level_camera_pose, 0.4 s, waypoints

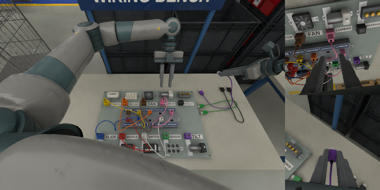R 440 463 436, -33 77 55, 86 0 51, 19. L 121 482 373, 1 85 -53, 100 0 1, 33. Base. Head 19 57. Camera 644, 0 84 54, 100 0 0
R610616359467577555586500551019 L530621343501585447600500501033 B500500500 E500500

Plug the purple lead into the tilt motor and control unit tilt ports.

R610571356480591538588500547000
